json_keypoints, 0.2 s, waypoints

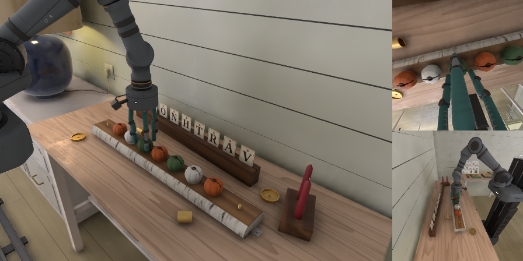R 495 -23 78, -1 1 -100, 49 -87 -1, 61. Base. Camera 21 -674 570, 66 58 -49, 67 -74 3
{"arm": {"points": [496.2, -23.8, 198.2, 475.5, 12.1, 78.6, 515.2, -58.1, 77.8]}, "base": [0.0, 0.0, 0.000]}

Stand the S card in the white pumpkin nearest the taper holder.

{"arm": {"points": [502.7, -17.2, 232.1, 483.4, 24.5, 113.3, 519.5, -53.0, 111.1]}, "base": [0.0, -0.2, 0.000]}
